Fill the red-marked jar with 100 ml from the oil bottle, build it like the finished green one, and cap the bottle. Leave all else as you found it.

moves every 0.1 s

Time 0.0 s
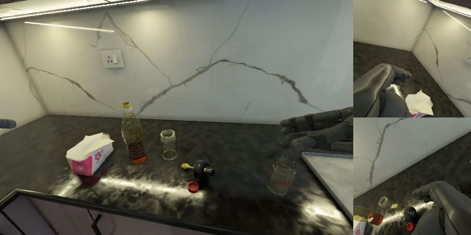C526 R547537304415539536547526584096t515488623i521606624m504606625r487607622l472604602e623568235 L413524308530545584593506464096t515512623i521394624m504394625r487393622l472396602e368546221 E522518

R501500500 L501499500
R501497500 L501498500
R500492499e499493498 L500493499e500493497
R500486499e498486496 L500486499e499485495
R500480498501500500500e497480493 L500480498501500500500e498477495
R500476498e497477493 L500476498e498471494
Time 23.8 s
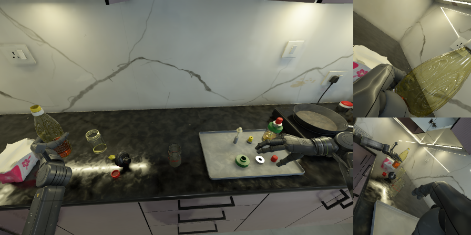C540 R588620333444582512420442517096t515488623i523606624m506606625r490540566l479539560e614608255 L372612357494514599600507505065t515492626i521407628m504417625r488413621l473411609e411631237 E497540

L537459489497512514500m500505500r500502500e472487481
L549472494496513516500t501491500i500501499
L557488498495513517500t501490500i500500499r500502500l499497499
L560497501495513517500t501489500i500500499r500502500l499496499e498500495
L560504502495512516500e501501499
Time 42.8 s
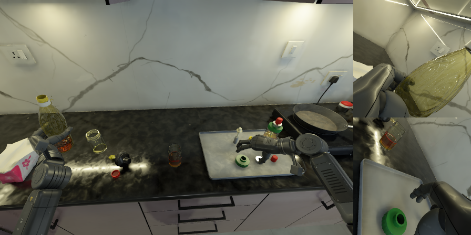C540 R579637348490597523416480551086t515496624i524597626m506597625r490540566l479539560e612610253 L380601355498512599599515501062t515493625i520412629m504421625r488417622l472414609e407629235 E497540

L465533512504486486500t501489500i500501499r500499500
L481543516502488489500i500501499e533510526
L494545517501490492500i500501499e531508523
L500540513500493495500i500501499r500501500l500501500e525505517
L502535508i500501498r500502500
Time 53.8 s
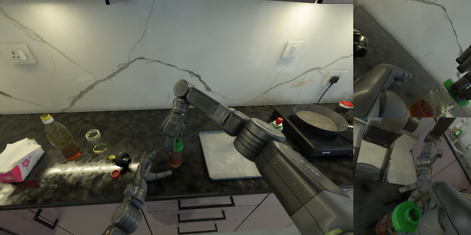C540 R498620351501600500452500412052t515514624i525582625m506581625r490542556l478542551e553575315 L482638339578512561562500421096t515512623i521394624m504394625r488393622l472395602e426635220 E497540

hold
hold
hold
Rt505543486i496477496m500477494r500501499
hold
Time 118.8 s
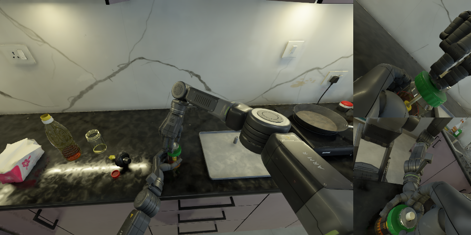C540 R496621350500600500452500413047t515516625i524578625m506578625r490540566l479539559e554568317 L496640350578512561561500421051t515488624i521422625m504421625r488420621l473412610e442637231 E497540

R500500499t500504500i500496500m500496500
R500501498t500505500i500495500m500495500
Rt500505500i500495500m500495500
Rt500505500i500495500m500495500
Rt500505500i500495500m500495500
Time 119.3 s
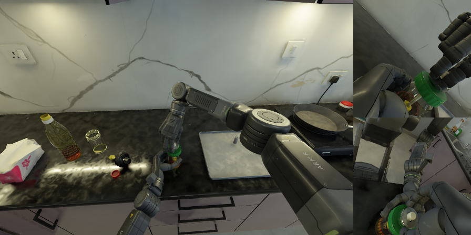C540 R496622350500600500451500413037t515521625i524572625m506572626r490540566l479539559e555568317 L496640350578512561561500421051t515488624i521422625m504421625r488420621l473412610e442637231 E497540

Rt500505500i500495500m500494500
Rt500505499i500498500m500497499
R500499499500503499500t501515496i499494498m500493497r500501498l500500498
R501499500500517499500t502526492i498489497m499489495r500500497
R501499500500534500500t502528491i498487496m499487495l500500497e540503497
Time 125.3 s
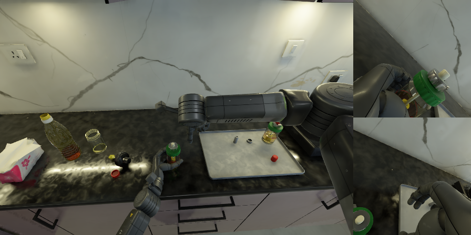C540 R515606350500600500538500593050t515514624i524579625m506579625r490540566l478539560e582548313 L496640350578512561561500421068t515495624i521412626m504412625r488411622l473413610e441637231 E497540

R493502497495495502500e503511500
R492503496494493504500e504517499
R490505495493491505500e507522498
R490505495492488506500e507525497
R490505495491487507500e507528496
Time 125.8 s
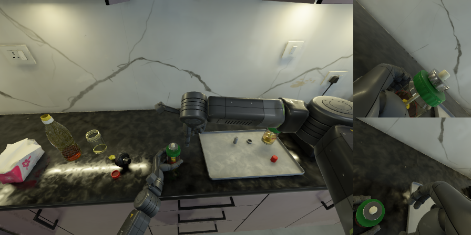C540 R510609348495599488525513596050t515514624i524579625m506579625r490540566l478539560e584557312 L496640351578512561561500421068t515495624i521412626m504412625r488411622l473413610e442637231 E497540

R491504496491486509500e508533494
R493504498491484510500e511536491
R498504500493483511500e512537488
R502504503494483512500e514538485
R508504505496484514500e514540482
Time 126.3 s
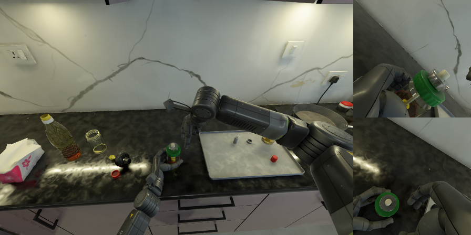C540 R508611347484595472496527596050t515514624i524579625m506579625r490540566l478539560e589574307 L496640351578512561561500421068t515495624i521412626m504412625r488411622l473413610e441637231 E497540

R515505509498484514500e515541478
R522507511501485514500e516540474
R530509513504486513500e516539470
R539512514507488512500e517538467
R547514514510491510500e517535464
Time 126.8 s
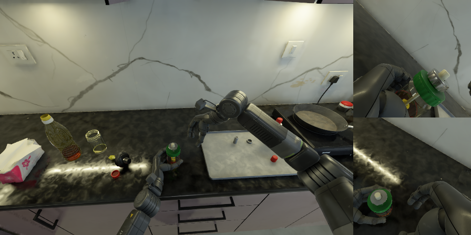C540 R519615352470590469467521592050t515514624i524579625m506579625r490540566l478539560e596593295 L496640351578512561561500421068t515495624i521412626m504412625r488411622l473413610e441637231 E497540

R555518514511493508500e517531462
R561519512513494506500e517527460
R566521509514496503500e517523460
R571521505516497500500e516520459
R574520502516499497500e516515459
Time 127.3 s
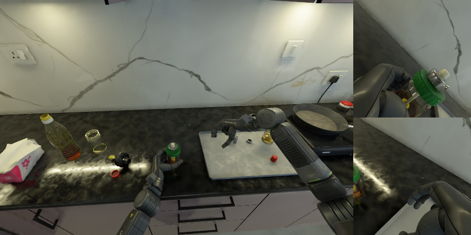C540 R549624359464592486458498591050t515514624i524579625m506579625r490540566l478539560e605606276 L496640350578512561561500421068t515495624i521412626m504412625r488411622l473413610e441637231 E497540

R575519498515500495500e515511461
R575518495514500492500e514508462
R572516491514500490500e512505465
R569512489513501489500e512502467
R563509488511501489500e511500470
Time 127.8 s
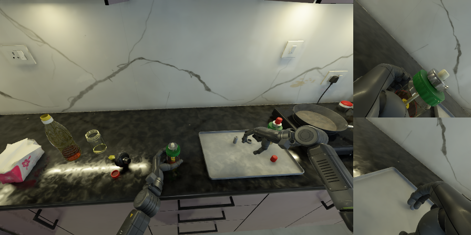C540 R586633357476597509457481588050t515514624i524579625m506579625r490540566l478539560e611610258 L496640351578512561561500421068t515495624i521412626m504412625r488411622l473413610e441637231 E497540

R557507487509501489500e509499474
R551504487508501489500e508498478
R543502488507501490500e507497481
R535501490505501491500e506497485
R526500492504500493500
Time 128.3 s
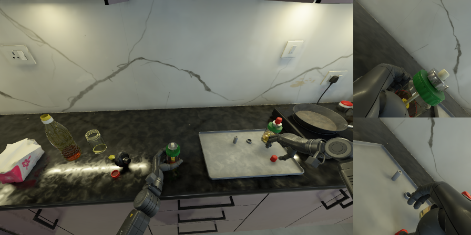C540 R610636351492597522455477586050t515514624i524579625m506579625r490540566l478539560e614609247 L496640351578512561561500421068t515495624i521412626m504412625r488411622l473413610e441637231 E497540

R517500495502500495500
R508499497
hold
R499499500
hold
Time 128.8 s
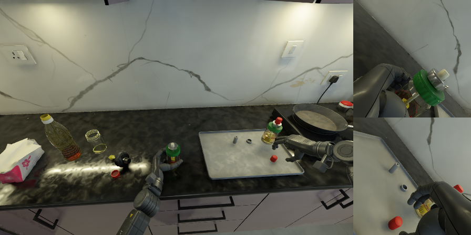C540 R616636350497597524454477586050t515514624i524579625m506579625r490540566l478539560e615608245 L496640351578512561561500421068t515495624i521412626m504412625r488411622l473413610e441637231 E497540

hold
hold
hold
R498499502
hold
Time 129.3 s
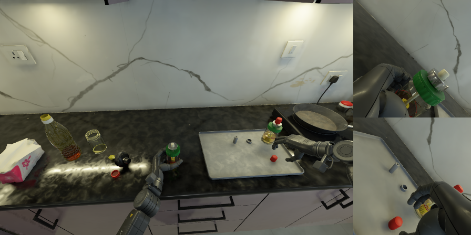C540 R615636350497597524453477586050t515514624i524579625m506579625r490540566l478539560e615608245 L496640351578512561561500421068t515495624i521412626m504412625r488411622l473413610e441637231 E497540

hold
hold
R498504503495500499500t500502500i500498500m500497500
R498510506490500498500t500505500i500495500m500495500
R498514509486500498500m500495500
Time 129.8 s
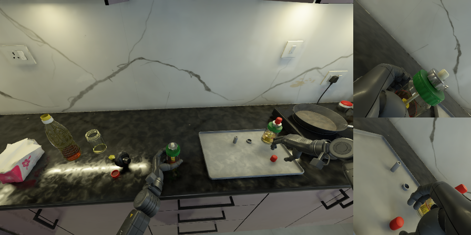C540 R615638351498598518453483587047t515516624i524577625m506577625r490540566l478539560e616607249 L496640351578512561561500421068t515495624i521412626m504412625r488411622l473413610e441637232 E497540

R498516509485500498500t500505500i500496500m500496500
R498517507488500498500t500506499i499498500m500497499r500500499l501500499
R499517504492500498500t500501500i500499500m500499500l501500500
R499516502496500499500t500505499i499497500m500497499
R499512501t500499500i500500501m500501500
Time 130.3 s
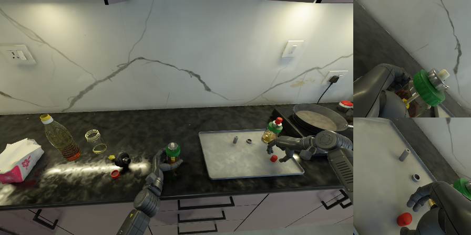C540 R615646353500600500453500588037t515521624i524573625m506573625r490540566l479539559e615605258 L496640351578512561561500421068t515495624i521412626m504412625r488411622l473413610e441637231 E497540

R499507500i500501500m500501500
Ri500501500
hold
hold
Rt500504500i500495500m500496500
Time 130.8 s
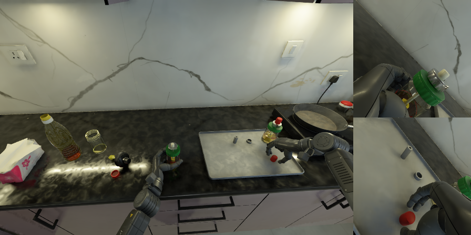C540 R615648353500600500453500588038t515521624i523573625m506573625r490540566l479539560e614605258 L496640351578512561561500421068t515495624i521412626m504412625r488411622l473413610e441637231 E497540

hold
Ri500495500m500495500
Rt500503500i500495500m500495500
Rt500503500i500495500m500496500
Ri500495500m500495500
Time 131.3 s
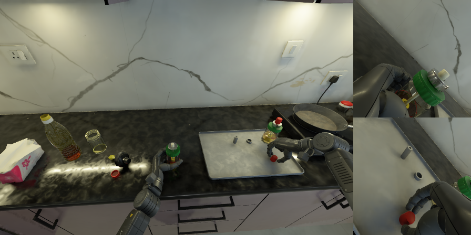C540 R615648353500600500453500588025t515526624i523566625m506567625r490540566l479539560e614605258 L496640351578512561561500421068t515495624i521412626m504412625r488411622l473413610e441637231 E497540

Rt500503500i500495500m500495500
Rt500503500i500495500
Rt500503500i500495500m500495500
Rt500499500i500499500m500495500
Rt500501500i500498499m500499500
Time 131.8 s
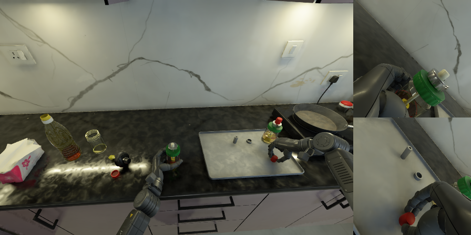C540 R615648353500600500453500588019t515527624i524561626m506561626r490540566l479539560e614605258 L496640351578512561561500421068t515495624i521412626m504412625r488411622l473413610e441637231 E497540

Rt501513497i499493498m500496498r500500499l500500499
Rt502524493i498489496m500493496r500500497l500500497
Rt502524492m499492495
R498492500i498488496m499490496r500500497
R498480500t503523492i498487495m499489495r500500497l501501498
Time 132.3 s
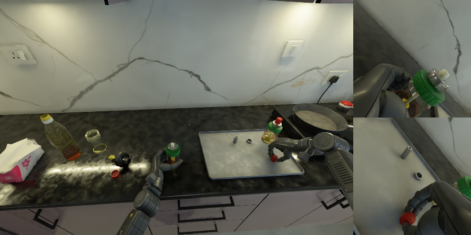C540 R615648353500600500453500588016t515530624i524560625m506561625r490540563l479539557e614605258 L496640351578512561561500421068t515495624i521412626m504412625r488411622l473413610e441637231 E497540

R493466500502500501500l501501498
R483456498507500503500t503523492i497486495m500488495r500500497l501501498
R468453496512500506500t503524492r500500497l500500498
R456453495518500508500t503526491i497486495l500500498
R448455495520500510500t504529489i497484494m499486494r500501497l500500498
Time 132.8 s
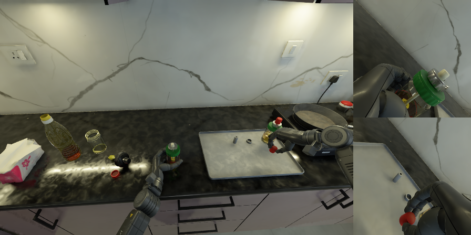C540 R604628353494599515454484587016t515529624i524559626m506561625r491540559l479540554e616605252 L496640351578512561561500421068t515495624i521412626m504412625r488411622l473413610e440637231 E497540

R445456495521500510500t504530488m499485493l500501498e483525480
R442459495520500510500i497483493e478527486
R439463496519500509500r499501499e474527491
R437469496516500508500e473525498
R434476497512499507500e471524504
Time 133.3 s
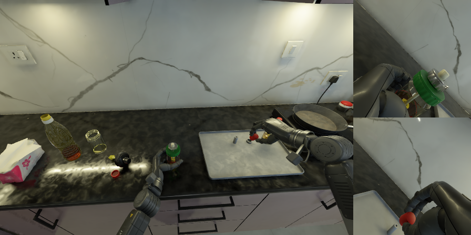C540 R576609352480587546459450576015t515530624i524559626m506560625r490542557l479541552e606617246 L496640351578512561561500421068t515495624i521412626m504412625r488411622l473413610e441637231 E497540

R431484498507499505500r500502499l500501499e469522512
R429491499502499503500e466519521
R427496499496499500500e463516531
R427499499491500497500e459510543
R426499500485500493500e457502556
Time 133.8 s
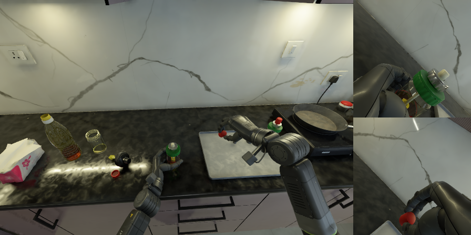C540 R542605351477586546460448576015t515530624i524559626m506560625r490543556l478542551e589626258 L496640351578512561561500421068t515495624i521412626m504412625r488411622l473413610e441637231 E497540

R426500501481500490500e452492566
R427500502477500488500e446482571
R428500502475500487500e446471570
R433501501477500488500e458462563
R443505500482500490500e473462548
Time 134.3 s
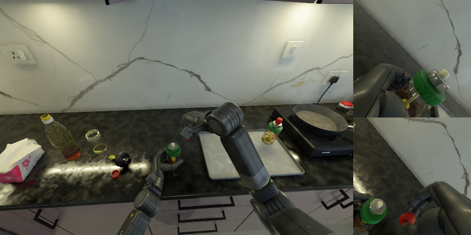C540 R508606350494599512454487588015t515530624i524559626m506560625r490543556l478542551e566616290 L496640351578512561561500421068t515495624i521412626m504412625r488411622l473413610e442637231 E497540

R458510499488500493500e485471531
R472513499e495483516
R485511499498500499500e502492507
R494506499
hold
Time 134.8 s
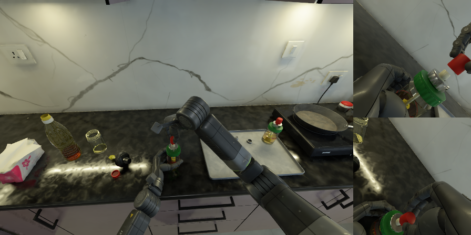C540 R495611350501600500454500589015t515530624i524559626m506560625r490543556l478542551e563607299 L496640351578512561561500421068t515495624i521412626m504412625r488411622l473413610e442637231 E497540

R500499499500499501500t505530488
R500499499
hold
hold
hold
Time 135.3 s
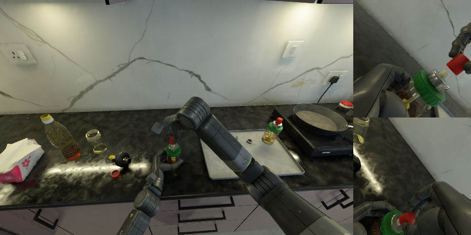C540 R495611350500600500453500588015t515530624i524559626m506560625r490543556l478542551e563608299 L496640351578512561561500421068t515495624i521412626m504412625r488411622l473413610e441637231 E497540

R501499499
hold
hold
hold
R500502499500500501500e504500500 L498499498
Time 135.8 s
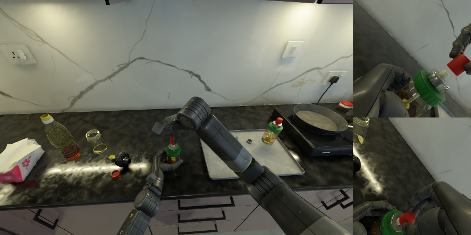C540 R495611350500600500453500588015t515530624i524559626m506560625r490543556l478542551e563608298 L496640351578512561561500421068t515495624i521412626m504412625r488411622l473413610e441637231 E497540

R500505500499500502500e508499499 L496499497
R500507500e510499499
R500506500e509498500
R500506499e506500499
R500505499e504501498
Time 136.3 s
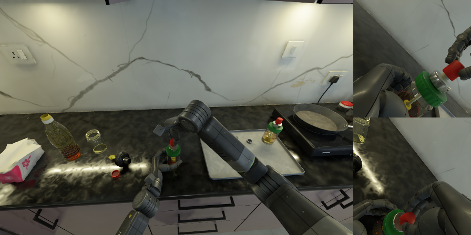C540 R495614350499600499453500588015t515530624i524559626m506560625r490543556l478542551e567607298 L495640350578512561561500421068t515495624i521412626m504412625r488411622l473413610e440637231 E497540

hold
hold
hold
R500501500 Lt500496500i500502500m500503500r500503500l499499499
R500503500 Lt500494500i500504500m500505500r500505500l499501499
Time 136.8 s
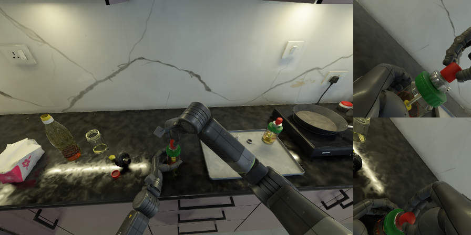C540 R495615350499600499453500588015t515530624i524559626m506560625r490543556l478542551e567607298 L495640350578512561561500421068t515495624i521412626m504412625r488412621l473413610e441637230 E497540

R500505499 Li500504500m500505500r500505500l499501499
R500506499 Lt500495500i500505500m500505500r500505500l499499499
R500508499500500500500 Lt500495500i500505500m500505500r500505500l499497498
R500510499 Li500505500m500505500r500505500l499497498
R500511499 Lt500501500i500505500m499500500r499500500l499492498
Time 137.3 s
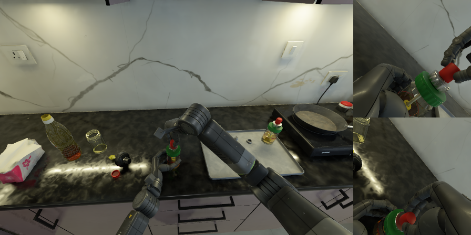C540 R495616350498600501453498588015t515530624i524559625m506560625r490543556l478542551e567608298 L495640350578512561561500421055t515489624i521418626m504418625r488418622l473417611e441637231 E497540

R500513500 Lt500495500i500502500m500501500r500501500
R500515500 Lt501482498i500508499m500505499r500502500l499494498
R501517499 Lt502470494i500514498m501509498r500504500
R501519499 Lt502468493i500517497m500510498l500501500
R501521500 Lt502468493i500518497m500512498r500505499l500502501
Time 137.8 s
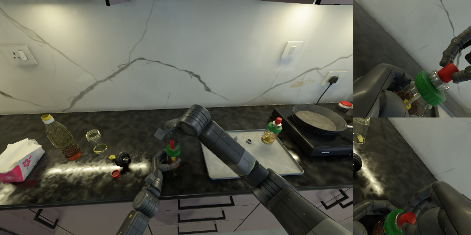C540 R495617351497600502453497588015t515529624i524558625m506560624r490543556l478542551e568609298 L495640350578512561561500421052t515486624i521419625m504418625r487418622l472411609e441637231 E497540

Ll500503501
Ll500502501
Ll500499500
hold
R501519499
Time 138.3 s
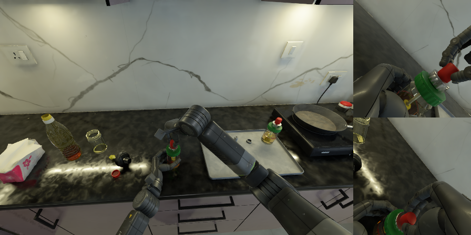C540 R494617351497600502453497588015t515529624i524558625m506559624r490543556l478542551e568609298 L495640351578512561561500421052t515486624i521419625m504418626r487418621l472412610e441637232 E497540

R501516499
R501512499
R501507499
R501502499
R500499499
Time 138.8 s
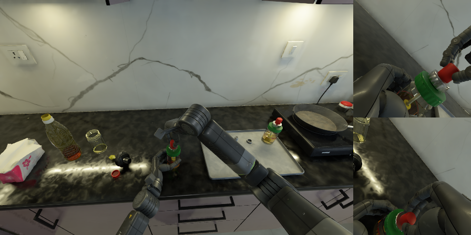C540 R495616350498600500453499588015t515529624i524558625m506560625r490543556l478542551e567608297 L495640350579512561561500421052t515486624i521420625m504419626r487418621l472412610e441637231 E497540

R500497499
R500496499
R500494500
R500494500
Rt503530488
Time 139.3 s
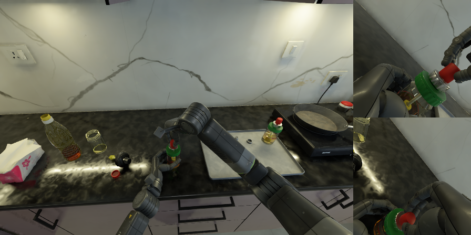C540 R495616350498600500453500588015t515529624i524559625m506560625r490543556l478542551e567608298 L495640350578512561561500421052t516486624i521420625m504419626r487418621l472412610e441637230 E497540

hold
hold
R500499499t501516495i498492497m500493497 Lt500483498i499509499m500505499r500502500
R500502499t501500500i500499500m500499500 L499501499t499500500i500501500m500501500r500500501
R500503499t500499500i500501500m500501500 Lt500501500i500499500m500499500r500499500l500499500
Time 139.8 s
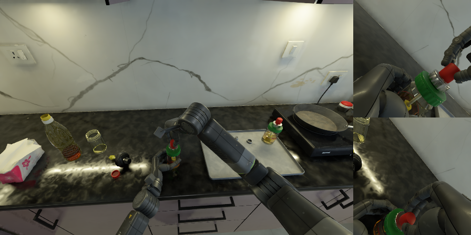C540 R495616350498600500453499588017t515528624i524559625m506560625r490543556l478542551e567608297 L495640350578512561561500421053t516488625i521420625m504419626r487418621l472412610e441637230 E497540

Rt500499500i500502500m500502500 L499499499t500501500i500498500m500498500r500498500l500498499
Rt500499500i500502500m500503500 L499499499t500501500i500497500m500497500r500497499l500497499
R500498499t500498500i500503500m500503500 L497498498t500501500i500497500m500497500r500496500l500497499
R500488499t500493500i500511500m500509500r500498504l500498503 L491495493t500508500i500492500m500492500r500492500l500492497
R500476499500500501500t500489500i500515500m500513500l500499503 L482491486500500501500t500514499i500487500m500488500r500488500l500490496
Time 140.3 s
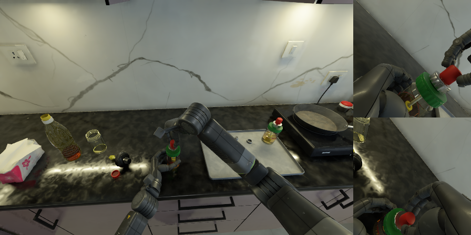C540 R495615350498600500453500588025t515525624i524564626m506565625r490543556l478542551e567607298 L493640349578512561561500421062t516492625i521415625m504414626r487413621l472407608e438637230 E497540

R502466500501498507500t500489500i500516500m500514500r500498507l501498506 L471487477498499502500t500514499i500488500m500488500r500489500l499490495
R504464501502494513500t500493500r500500504l500500504 L461483472495497503500t499507500i500493500m500494500r500494500
R508472502504490521500i499504500r500500504l500500503 L453480471488493506500l500497499e438485489
R511482502504488527500l500500502 L449479473482488510500l500499499e439482498
R513489503505487531500r500500502 L449480475476486514500t500499500l500501500
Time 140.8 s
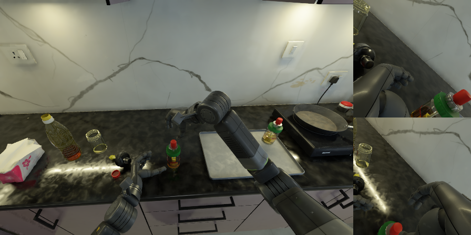C540 R497601351473596502445483582050t515514624i524579626m506579625r490541564l478540557e573609296 L474632337571527565569494427085t515504625i521403625m504404626r487403621l472399604e414632224 E497540

R513490504505486531500r500500502 L452482479474485516500t500499500l500502501
R513490505505486531500l500500501 L454485483473485516500l500504502
R512490505505487531500r500499501 L455489486473484516500l500504502e498499533
R512491506504487531500r500499501l500499501 L457494491473484516500l500502501e504500542
R511492506505487532500 L459499497473484517500e508500548
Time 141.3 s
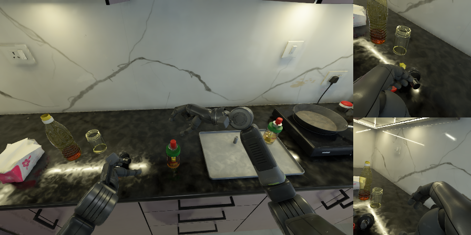C540 R501595353429570498446448566050t515514624i523579626m506579625r490540566l478540559e578618283 L450628329541570558587488452084t515503625i521403625m504404626r487403621l472404606e406629236 E497540

R510492506505487532500l501499501 L463506503473484516500e512498550
R509492505505487531500 L466511508474484515500l500499500e525502544
R507492504505487529500e476504503 L472513512478486513500e555514526
R506493504505487528500e485498508 L479515512481488511500e571518515
R507493503504488526500e492493512 L485516509484491509500e562512511
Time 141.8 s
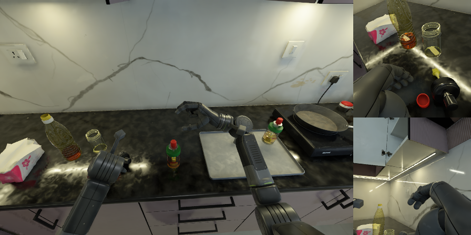C540 R504590355405528484467421551050t515514624i523579626m506579625r490540566l479539560e569622281 L434634331512594531597495477084t515503625i521403625m504404626r487403621l472403606e424632251 E497540

R507493503504489523500e490492514 L489513507488493507500e539504511
R505493502503491519500e486493513 L493508505493496505500e521500508
R502494502503493515500
R500496500502496509500 L499500500499499501500
hold
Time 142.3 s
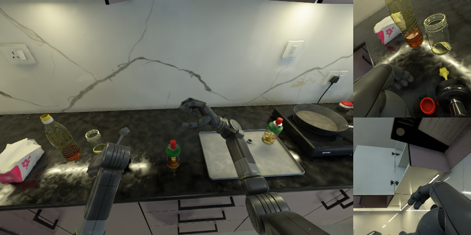C540 R506587356404501471486411544050t515514624i523579626m506579625r490540566l479539560e563619286 L430638332503598520599500484084t515503625i521403625m504404626r487403621l472403606e434633254 E497540

R500499498 L500499499
R501500499500500500500
hold
hold
hold
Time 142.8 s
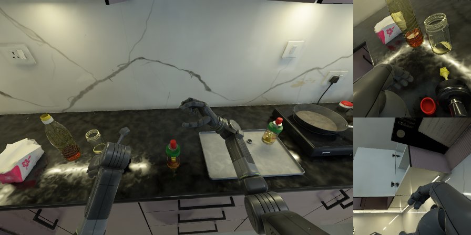C540 R506587356404500471487411543050t515514624i523579626m506579625r490540566l479539560e562619286 L430638333503598520599500484084t515503625i521403625m504404626r487403621l472403606e434633255 E497540

Lt500501500i500498500m500499500r500503500
Lt500504500i501495500m501496500r500520496l501512504
Lt500507499i502493499m502492500r502551476l505541499
Lt500508499i502493499m502491500r502551456l507558476
Lr502534454l505545453
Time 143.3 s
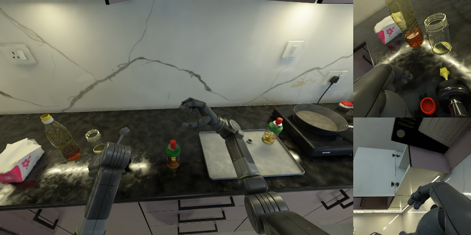C540 R506587356404500471487411543050t515514624i523579626m506579625r490540566l479539560e562619286 L430638333503598520599500484096t515509624i523396625m506397626r489450600l477443605e434633255 E497540

Lr500509470l501519457
Lr501501486l500500475
Ll500499494
L500501500t500496501i500507501m500504499r501500496l501499497
L501507503t500490501i500513501m500509499
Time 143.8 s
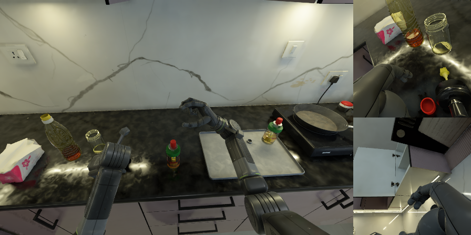C540 R506587356404500471487411543050t515514624i523579626m506579625r490540566l479539560e562619286 L430638333503598520599500484096t515511623i523396625m506395626r490460567l478462561e434633255 E497540

L501514505t500485502i500514501m500511500
L501519506501500500500t500486500i500512500m500513500
L500521505t500488500i500512500m500513500
L500520503t500489500i500511500m500512500
L500517501t500494500i500505500m500505500
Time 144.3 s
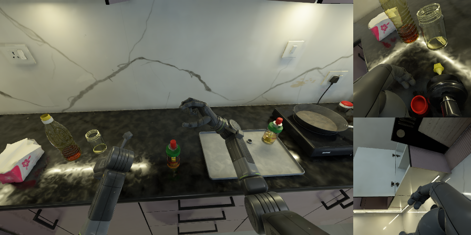C540 R506587356404500471487411543050t515514624i523579626m506579625r490540566l479539560e562619286 L430647336503598521599500484061t515492624i523417625m506414625r490460566l479461560e436634252 E497540

L500513500t500495500i500503500m500505500
L500509499t500497500i500502500m500502500l500500499
L500504499t500501500i501500500m501500500
L500501499t500498500i500502500m500501500
Lt501487498i500507499m500507499r500500498l500500498
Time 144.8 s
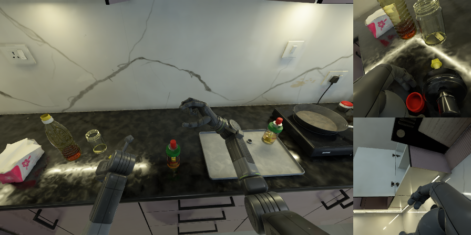C540 R506587356404500471487411543050t515514624i523579626m506579625r490540566l479539560e562619286 L430652336503598521599500484054t515488624i524420625m506417625r490460566l479461559e436635250 E497540

Lt500499500i500501500m500503500r499500500l500500501
Lt500501500i500501500m500501500l500500501
Lt500499501i500504501m500503501r500500501
Lt500496500i500505500m500504500
Li500505500
